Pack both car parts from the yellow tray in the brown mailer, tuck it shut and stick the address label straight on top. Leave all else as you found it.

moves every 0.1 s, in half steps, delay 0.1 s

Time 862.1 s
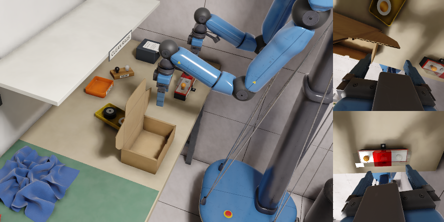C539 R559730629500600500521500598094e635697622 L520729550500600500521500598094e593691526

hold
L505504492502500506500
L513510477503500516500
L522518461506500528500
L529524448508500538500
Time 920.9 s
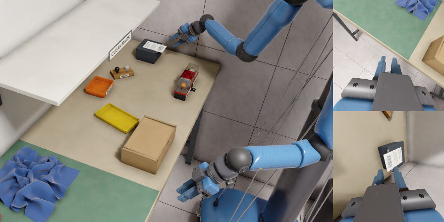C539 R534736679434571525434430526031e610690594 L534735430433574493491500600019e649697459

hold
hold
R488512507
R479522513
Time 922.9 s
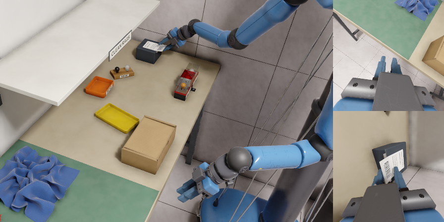C539 R521746685434571525434430525031e600682605 L534735430433574493491500600019e649697459

hold
R500500500500500500469
hold
hold
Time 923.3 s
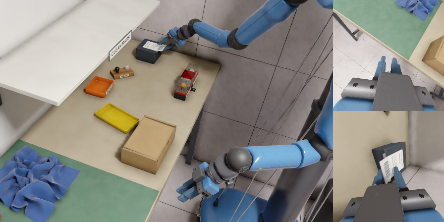C539 R521746685434571525434430525031e600682605 L534735430433574493491500600019e649697459

hold
hold
hold
hold
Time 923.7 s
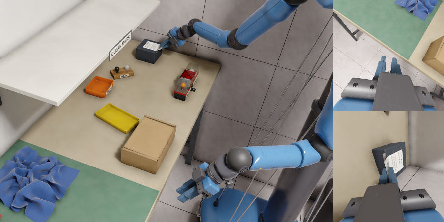C539 R521746685434571525434429525002e600682605 L534735430433574493491500600019e649697459

hold
R506506498
hold
hold
R498486500500500502500 L487498515498508498481
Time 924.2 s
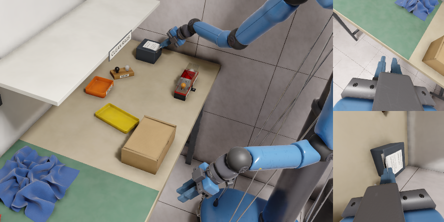C539 R520745685433570525434429525000e600682605 L534735430433574493490500600019e649697459

R488466505502500506500 L472500532498520494500
R481448509504500508500 L453502549495530490500
R476442507503500510500 L440502562493538488500
R476438507503500510500 L432502570493542486500
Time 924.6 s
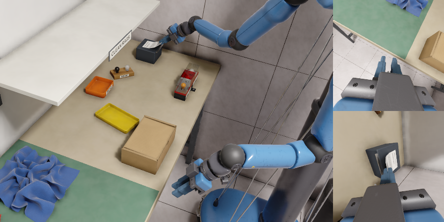C539 R519739686431567526437426523000e601683604 L528735437436577500504503600019e643697457

R476438503505500510500 L432500572495544486500
R479444479505500512500 L434500572495544486500
R483450449503500512500 L436500572493544486500
R491468418503500512500 L436498572493544486500
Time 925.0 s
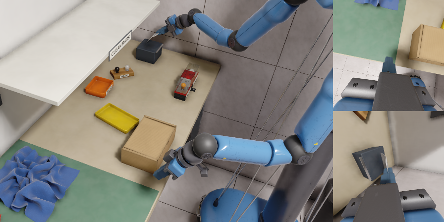C539 R513726685426561528443421521000e601684602 L513736452447583516536505593000e623696454

R500488398503500510500 L436498570493544486500
R505500389502500508500 L436498568493544486500
R505502389502500508500 L438500568493544486500
R505506389502500508500 L442500568493544486500
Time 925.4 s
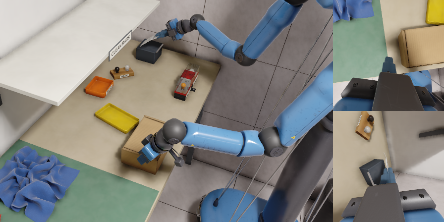C539 R513722665422555530449416520000e609693585 L499736468463589526565505575000e601689455

R507506391502498508500 L446498563493540486500
R507504391502498508500 L459498549495532490500
R507502391502500506500 L474498534498524494500
R507498391502500506500 L489500515498512496500
